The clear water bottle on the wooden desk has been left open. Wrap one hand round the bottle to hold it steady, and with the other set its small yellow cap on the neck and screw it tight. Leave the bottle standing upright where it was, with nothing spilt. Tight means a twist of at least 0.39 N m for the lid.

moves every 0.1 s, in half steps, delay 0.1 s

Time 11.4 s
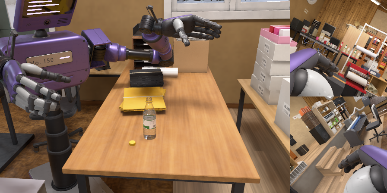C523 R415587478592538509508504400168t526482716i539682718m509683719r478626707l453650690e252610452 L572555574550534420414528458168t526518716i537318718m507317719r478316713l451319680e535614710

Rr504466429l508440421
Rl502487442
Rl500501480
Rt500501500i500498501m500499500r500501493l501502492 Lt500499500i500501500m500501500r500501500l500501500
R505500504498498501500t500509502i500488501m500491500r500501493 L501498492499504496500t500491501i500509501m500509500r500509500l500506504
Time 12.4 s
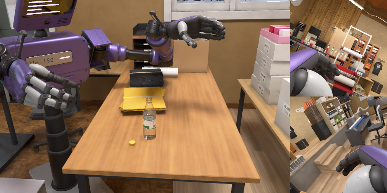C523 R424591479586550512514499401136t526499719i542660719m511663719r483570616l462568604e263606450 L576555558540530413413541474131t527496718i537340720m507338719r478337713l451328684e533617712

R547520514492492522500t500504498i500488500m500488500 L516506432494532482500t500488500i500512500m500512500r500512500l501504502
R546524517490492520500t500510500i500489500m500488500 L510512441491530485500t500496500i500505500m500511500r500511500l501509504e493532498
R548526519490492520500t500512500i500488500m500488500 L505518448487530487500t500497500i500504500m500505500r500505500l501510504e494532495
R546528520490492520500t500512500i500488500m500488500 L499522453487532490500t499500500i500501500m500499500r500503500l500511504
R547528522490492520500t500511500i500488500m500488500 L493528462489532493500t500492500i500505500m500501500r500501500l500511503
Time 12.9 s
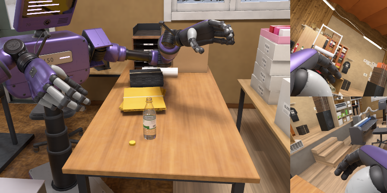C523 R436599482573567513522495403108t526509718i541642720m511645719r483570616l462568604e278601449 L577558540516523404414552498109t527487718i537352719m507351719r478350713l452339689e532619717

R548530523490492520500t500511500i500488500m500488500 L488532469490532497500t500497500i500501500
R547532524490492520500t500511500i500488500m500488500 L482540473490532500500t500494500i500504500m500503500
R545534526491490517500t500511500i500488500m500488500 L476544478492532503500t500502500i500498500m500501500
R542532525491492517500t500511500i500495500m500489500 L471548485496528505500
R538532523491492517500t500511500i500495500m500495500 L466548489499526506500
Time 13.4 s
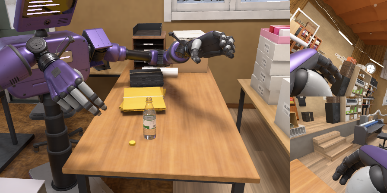C523 R449611489555583513533493406067t526529718i541622720m511622719r483570616l462568604e301594451 L570570530480516403419553526104t526483718i537353719m507352719r478351713l452348692e530618722

R534526521491494515500t500511500m500497500 L465546494501524507500
R528522516494496512500t500512500 L472538499502518509500
R521518514496496508500t500504499i500497499m500497499r500500499l501500499 L477532503505512506500
R517516515496496505500t500501500i500500499m500499500l501500500 L477530503505512506500
R515514513496496505500t500503500i500499500m500499500 L474530502505512506500
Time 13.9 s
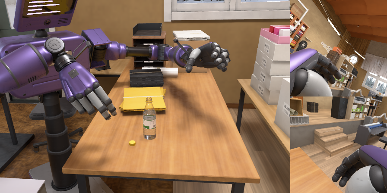C523 R456618492543590511539492408051t527541717i541617719m511618719r483570615l463568604e313591455 L561580529461515409423548541105t526484718i537352719m507352719r478351713l452348692e531607725

R521520514495494509500t501513498i499495500m500495499r500501496l500501497 L471538502508514507500e511458479
R527524515494494512500t500501500i500501501m500501500r500500499l500500499 L464546503510516510500
R526526518494494512500t499499500r500500501l500500501 L460552503511518511500
R530532520494494515500t499496501 L454558506513520513500
R537538522492492516500i500501500 L446570506515524516500
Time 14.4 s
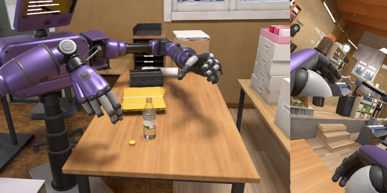C523 R462625496532594509545493411047t526545717i541618720m511619719r483570615l462568603e321589458 L552592529446516417426539555105t526484718i537352719m507352719r478351713l452348692e532599726

R540544522492490519500 L442578507516524518500
R538544523492490519500 L442582507518524519500
R536544523491490517500 L438578508518524519500
R536544523491490517500 L438576508518524519500
R533542520491492515500 L444568506516520518500
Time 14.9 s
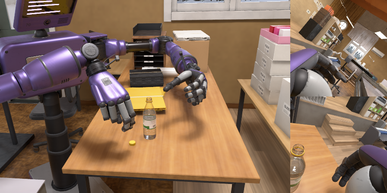C523 R473640502508600504556499417048t526545718i541619720m511619719r483570615l462568604e342585468 L532615532424513436437513577105t526484718i537352719m507352719r478351713l452348692e533594722

R528534516493494511500 L455558504514516515500
R517522512495496506500e532518521 L466540506510512510500
R509512508496496501500e520520512 L475524504506508505500
R503506508497498500500 L485512504504504502500
R500502503 L494504502
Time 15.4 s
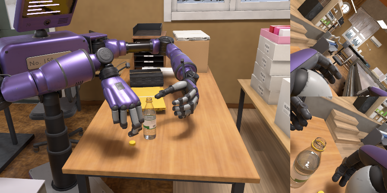C523 R477646504499600500559501419048t526545718i541619720m511619719r483570615l462568604e350586474 L524626534418509444444500583105t526484718i537352719m507352719r478351713l452348692e534594718

hold
hold
hold
hold
hold
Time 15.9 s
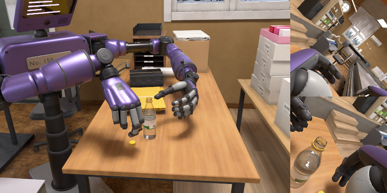C523 R477647504500600500559500419048t526545718i541619720m511619719r483570615l462568604e350586474 L524626534417510444444500583105t526484718i537352719m507352719r478351713l452348692e534594718

R496496505 L495496504
hold
hold
hold
R500508503t500502500i500497500m500499500 L490510497
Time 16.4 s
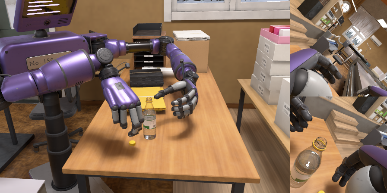C523 R477646504500600500559500419048t526545718i541619720m511619719r483570615l462568604e350586474 L524626534417510444444500583105t526484718i537352719m507352719r478351713l452348692e534594718

R502518506i500498500 L479522493
R505530506t500505499i500497499m500498499r500500498l501500498 L467534487
R506538508t500501500m501500500r500500501l501500500 L461542482t500496500i500504500m500504500r500504500l500503500
R505542509t500504500i500497500m500498500r500500499l501500499 L453542478501500502500t500495500i500505500m500505500r500505500
R503540508t500506499i500496500m500497500r500500495l501501496 L448536475t500492500i500508500m500508500r500508500l500507499
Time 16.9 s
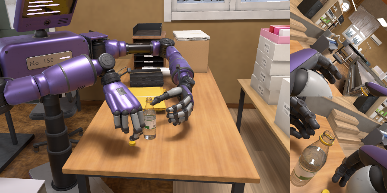C523 R479654505500600500559500419042t526548717i541615719m511618719r483570615l463568603e351589474 L516634530417510445444500583101t526482718i537355719m507355719r478354713l452350692e535598716

R502534506t500499500i500501500m500498500r500500501l500500501 L450524475t500499500i500501500m500501500l500507499
R501530504i500503500 L457516477t500496500i500502500m500501500r500506500l500506500
R499526506 L465510481t500498500i500504500m500504500r500503500
R498520504 L472506484t500490500i500512500m500512500r500508500l500506500
R498512501e501524502 L480504490t500489500i500512500m500512500r500505500l500504500
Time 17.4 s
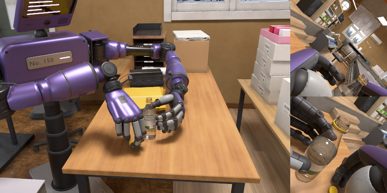C523 R480663506500600500559500419042t526548717i541616719m511616719r483570616l463568604e352594475 L505640523417510445444500583087t527475718i537362720m507362719r478363713l452359691e536604710

R498506501e502526503 L485500494t500498500i500501500m500500499r500505500l500505500
Re502520503 L493500498t500495500i500502500m500500499r500504500l500505500
Lt500497500i500502500m500503500
Lm500504501
Rt500500501 Lm500499501
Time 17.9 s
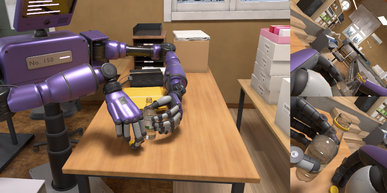C523 R480664506500600500559500419042t526547717i541616719m511616719r483570616l463568604e352596475 L503641522417510445444500583068t527465718i537371720m507370719r478371713l452367691e536605708

Lt500495500i500503500m500499500
R498500501 Lt500499500i500501500m500502500
R498498501
Li500499500
R497498502499500498500t500506500i500497501m500497501 Li500505500m500504500r500504500l500504500
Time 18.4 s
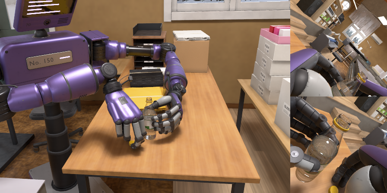C523 R480664506500600501559501419042t526548718i541616719m511616719r483570616l463568604e352596475 L503641522417510445444500583066t527464718i537373720m507372719r478371713l452367691e536605708

Rt500507499i500496500m500496500 Lm500505500r500505500l500505500
Rt500507499i500495500m500495500 Li500505500m500505500r500505500l500505500
Rt500505500i500494500m500495500 Li500505500m500505500r500505500l500505500
Rm500495500 Li500506500m500505500r500505500l500505500
Rt500504500i500494500m500495500 L497498502t500497500i500501500m500501500r500506500l500506500
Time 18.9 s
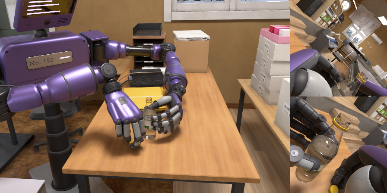C523 R480664506500600500559500419027t526556718i541609720m511609719r483570616l463568604e351596475 L503641522417510445444500583060t527465718i537379720m507379720r478378713l452375691e536605708

Rt500500499i500499500m500495500 Lt500492499i500501499
Rm500495500 Lt500488498i500502499m500500499r500501500
Rm500495500 Lt500488498i500504499m500502499r500501499
Rt500502500i500497500m500500499 Lt500488498i500506499m500503499r500502499l500501500
Rt500507499i500495499m500500499r500501497l501500497 Ll500502500
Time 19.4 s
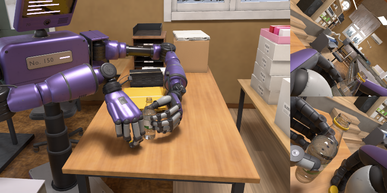C523 R480664506500600500559500419024t526555717i541607720m511602720r483570616l463568604e351596475 L503641522417510445444500583057t527462718i537380719m507379719r478380713l452380691e536605708

Rt501510498i499495498m500498498r500500495l501501495 Lr500501500
Rt501507498m500498499r500500495
Rt501507498i499496499m500497499r500500495l501501496
Rr500500495l501501496
Rr500501495l501501496
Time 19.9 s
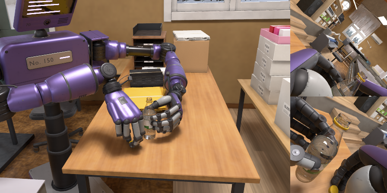C523 R480664506500600500559500419021t526557717i541606720m511603719r483570609l463570598e351596475 L503641522417510445444500583055t527461717i537381719m507380719r478380713l452381691e536605708

Rr499501495l500501496
R500496503r499501495l500501496
R500492503r499501495l500501496
R498484501
R497474502r500502497l500501497
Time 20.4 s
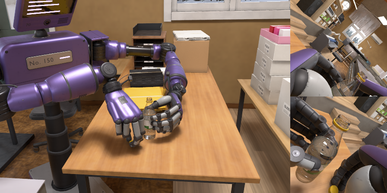C523 R480662506500600500559500419021t526557717i541606720m511603719r483572600l462572591e352595475 L503641522417510445444500583055t527461717i537381719m507380719r478380713l452381691e536605708

R497464502500498500500
R500450503500494500500i499495499r500503498l500501499
R500436503500490500500
R498418501500484500500 Lt499491499r500502499
R498402501500478500500t502508498i499494498r499501499
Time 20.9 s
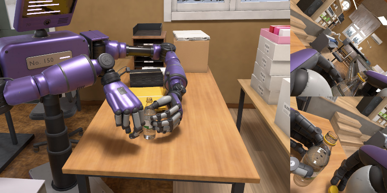C523 R480650506500600500564500423021t526557717i541606720m511603719r483574598l461573589e351589474 L503641522417510445444500583055t527461717i537381719m507380719r478380713l452381691e536605708

R498396501500474500500t502509498m499497499e481470489
R498398501500470500500t502510498m499496499
R498402501503468500500
R500400503502468499500m500497499
R502406503500468497500i499494498
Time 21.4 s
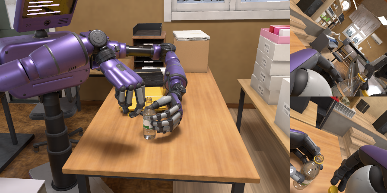C523 R480622506499600500583500444020t526557717i541606720m510602719r482575598l461573589e345576472 L503641522417510445444500583055t526461718i537381719m507380719r478380712l452381691e536605708

R509418508500468497500
R519440515503468498500
R528460524503468498500
R536476530500468497500
R540486532500468497500
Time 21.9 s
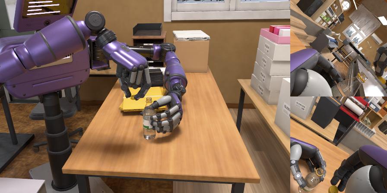C523 R485605510499600500597501474020t526557717i541605720m511602719r482575598l461573589e345569473 L503641522417510445444500583055t526461718i537381719m507380719r478380712l452381691e536605708

R543492535502468496500e541532524
R545498536501468494500e544534527
R544512534501474494500e542536528 Le505500468
R540522532501482494500
R530518525501488494500
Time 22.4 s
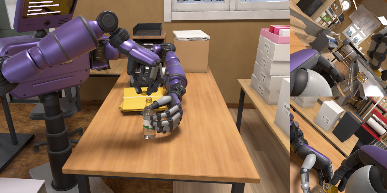C523 R498605519498600500600502504020t526557717i541605720m511602719r482575598l461573589e356572481 L503641522417510445444500583055t526461718i537381719m507380719r478380712l452381691e536605708

R516518518499494496500
R507510509499498496500
R500504503500500497500
hold
Rt501506499i499495499m500499500
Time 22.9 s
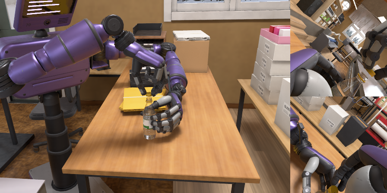C523 R501607521500600500600500510020t526557717i541605720m511602719r482575598l461573589e359574483 L503641522417510445444500583055t526461718i537381719m507380719r478380712l452381691e536604708

hold
Rt501507498
R498500504
hold
hold
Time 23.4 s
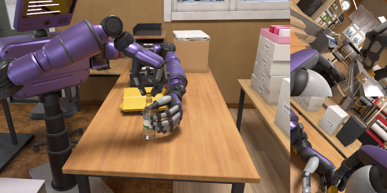C523 R501608522500600500600500509021t526557717i541606720m511603719r482575598l461573589e359574483 L503641522417510445444500583055t526461718i537381719m507380719r478380712l452381691e536604708

hold
hold
R497502500
R499506498
R497508500
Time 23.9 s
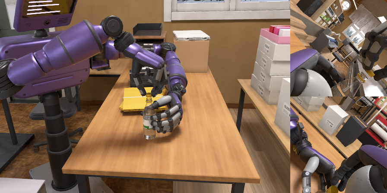C523 R501608521500600500600500509021t526557717i541606720m511603719r482575598l461573589e359574483 L503641522417510445444500583055t526461718i537381719m507380719r478380712l452381691e536604708

R498506501
R497506502
R497506502
R497508502
R498508501 Lt501490498r501501500
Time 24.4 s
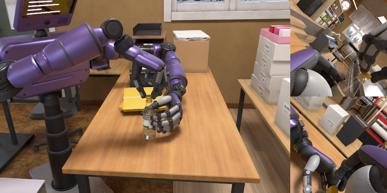C523 R501611521500600500600500509021t526557717i541606720m511603719r482575598l461573589e359576482 L503641522417510445444500583055t526461718i537381719m507380719r478380712l452381691e536604708

R498506501
R498504501
hold
Rt501508498m500498499
R497498502t501509498i499494498m500497499
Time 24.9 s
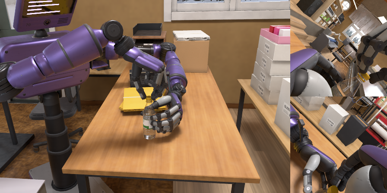C523 R501612521500600500600500509021t526557717i541606720m511603719r482575598l461573589e359577482 L503641522417510445444500583054t527461717i537381719m507380719r479380713l452381691e536604708

hold
hold
hold
hold
hold
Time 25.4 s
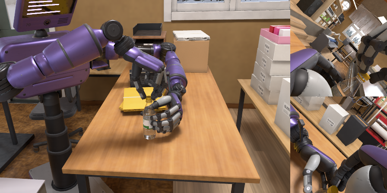C523 R501612521500600500600500509020t526557717i541605720m511602719r482575598l461573589e359577482 L503641522417510445444500583054t527461717i537381719m507380719r479380713l452381691e536604708

R500500503500522500500t502512497i499493498m500496498 Lt501485497i499508498m500503499r500502499
R500500503500544500500t502513497i499492498 Lt501481496i499510498m500504499r500503499
R496500505500558500500t503516496i498491497m500495497e519498518 L497498502t501481496
R498500504499564498500t503517495i498490497m500494497e526482528 Lt501480496i500512498m500506499r500502500l500501500
R501502504498568501500t503519494i498489496m500493496
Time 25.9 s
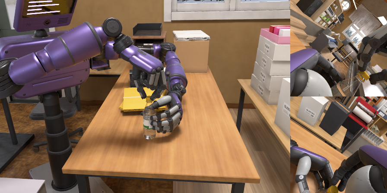C523 R501612521501600502596500474019t525558717i542605720m511602719r482575598l461573589e359574483 L503641522417510445444500583052t527459717i536381719m507381719r479380712l452381691e536604708

R499500506497572502500m500493497 Ll500501500
R499502506495574504500e550440575 Lr500503499
R501502504496574505500t505518495e552418594
R500500503496572505500e552418606
R501500502495562504500e551446602
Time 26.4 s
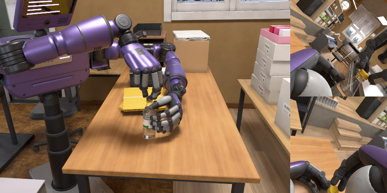C523 R501612521501600503556501417019t525558717i542604719m511602718r482575598l461573589e368557498 L502641522417510445445500583051t527459717i537382720m507381719r478381712l452382691e536604708

R501500502494546502500t503511497i499494498m500496499
R498500501494526502500t500502500i500499500m500499500
R498502501496512501500t500499500i500501500m500501500l500500501
R498504501t500498500i500502500m500503500l500500501
R498506501498486501500t500497500i500504500m500504500l501500500
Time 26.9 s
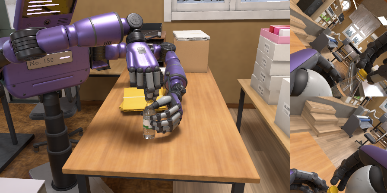C523 R502612521501600500527500404022t524556717i542606719m511603719r482575598l461573589e376548514 L502641522417510445444499583051t527458717i537382720m507381719r478381712l452382691e536604708

R498506501498452501500t501494500i500507500m500509500r500499502l501499502
R497504500500424500500t502494500m500509500r500499503
R493500498503414498500r500497510l502496506
R493498501505414496500t501500500i499501500m500502501r501498507l501497510
R496500501505420496500e439526421
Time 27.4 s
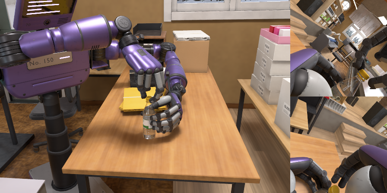C523 R501614521498600498576500435038t526549717i542613719m511614719r482572605l462570595e365549498 L502641522417510445444500583051t527459717i537382720m507381719r478381712l452382691e536604708

R496500501506426498500i500499500r501499509l501499507e449520441
R496494501506434495500t500505500i500495500m500495500r499498509l502499505e466538450
R496498498506440495500r499499506
R496502498505444496500t500504500i500495500m500494500
R497500500505464496500t500503500i500495500m500495500
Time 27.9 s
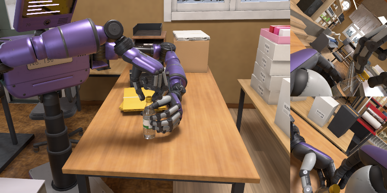C523 R501615521498600498600502498029t526554717i541609720m511609719r483570615l463568605e353555484 L502641522417510445444500583051t527459717i537382720m507382719r478381712l452382691e536604708

R498498501505488496500t500503500i500499500m500494500
Rt500503501m500499500
R497498502502504499500t500504499i499496499m499498499r500500499l500500499
R497498502500520500500t501510497i499491498m499495497r500500495l501500496
R497498502500538500500t501514495i499490497m499492496r500500495l501501495 Lt499482497
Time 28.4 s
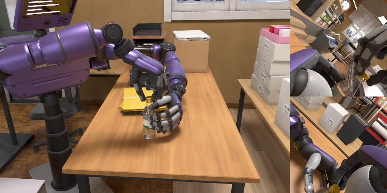C523 R501615521500600501600500507023t526557718i541606720m511606720r483570615l463568604e352560481 L502641522417510445444500583051t527459717i537382720m507382719r478381712l452382691e536604708

R496498505499552498500t502516495i499490497m500492496r500500495l502501495
R496496505497560500500t503517495i498490497m500492497r500501495l501501496
R499496506497564502500r500501495l501501496e549502543
R502496506497572502500r500501495l500501496e564518554
R502500506497578502500r500501495l500501496
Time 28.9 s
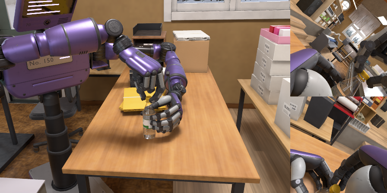C523 R501615521501600502588500453020t526558717i542605719m511604719r483571606l463570596e355551486 L502641522417510445445500583051t527459718i537382720m507382719r478381712l452382691e536604708

R501496507496580505500r499501495l500501496
R501496507496576505500r499501496l500501496
R502496506494562505500r499502497l500501497
R500496503494546505500t502511497i499494498m500495498r500501499l500501499
R498496504495528504500t500503500i500499500m500499500r500500501l501500501
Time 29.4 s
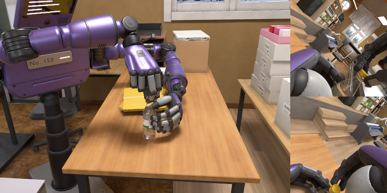C523 R501615522501600501533501406020t526558717i542605719m511604719r483572599l462572590e373547511 L503641522417510445445499583051t527459718i537382720m507381719r478381712l452382691e536604708

R498496504497514502500t500499500i500501500m500501500r500499502l501499502
Rt500498500i500503500m500502500
R498498501498488501500t501497500i500504500m500503500
R498498501498456501500t501495500i500507500m500506500r500500501l500500502
R497498500500426500500t501495500m500508500r500499507l500499503
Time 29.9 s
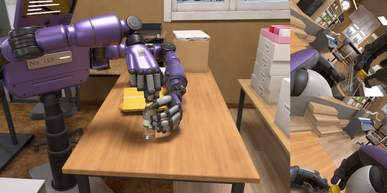C523 R502615522500600500535500406028t525554717i542609720m511607719r483571602l462571592e375547513 L503641522417510445444500583051t527459718i537382720m507382719r478381712l452382691e536604708

R493498498502414499500t500497500m500505500r500499507
R493496498505414496500r500497506l502496506
R496496501506420498500i499500500r500500504l502497506e447550415
R497498500506428498500r500500504e458544436
R497496500506434495500t500505500i500494500m500496500r500502505l500501505
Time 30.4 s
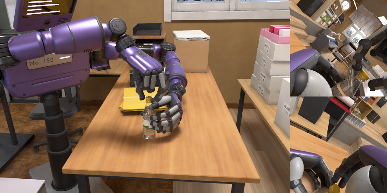C523 R501615521498600498592501460038t526550718i541614720m511613719r483569611l463567600e358550491 L502641522417510445444500583051t527459718i537382720m507382719r478381712l452382691e536604708

R496496501506440495500
R496498498505442496500t500505500i500494500m500495500
R499500498505458496500t500504500i500494500m500495500
R498500501t500504500i500499499m500495500
R497498502503500498500t500499500m500495500
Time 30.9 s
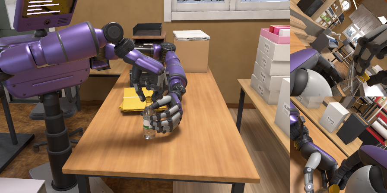C523 R501615521499600499600501510025t526556718i542607720m511606719r483571615l463568604e353561482 L503641522417510445444500583051t526459718i537382720m507382719r478381712l452382691e536604708

Rm500495500
R497498502502514499500t500502500m500500499
R497498502500534500500t501510498i499496499m500498498r500500498l501501498
R498498504500550500500t502517496i498493498m500495497r500500495l501501495
R498498507498558501500t502520494i498490497m499491496r500500495e526482530
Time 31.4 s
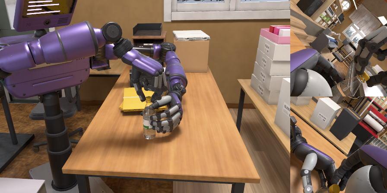C523 R501615521500600501600500491022t526558718i542607719m511604719r483571614l463569603e352559481 L503641522417510445444500583051t526459718i537382720m507382719r478381712l452382691e536604708

R499498506497564502500i498490497r500500495l501501496e542506538
R499498506497570502500i498489497r499501495l501501496
R501498507497574502500m500492497r499501495l501501496e565486571
R502496509495576504500r500501495l500501496
R502496506496576505500r500501495l500501496
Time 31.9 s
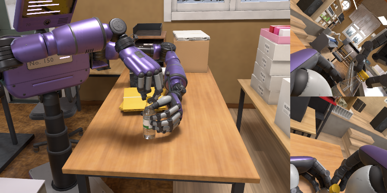C523 R501615521502600502566500425020t525559717i541607719m511603718r483571605l463571594e363551496 L503641522417510445445499583051t527459718i537382720m507382719r478381712l452382691e536604708

R502498506496568505500
R501498504494554505500t503514496i499492498m500494498r500501497l500501498
R499496506494532505500t501506498i500497499m500498499r500500501l500500501
R498498504495516504500t500499500i500501500m500501500r500499502
R498498501t500499500i500502500m500502500
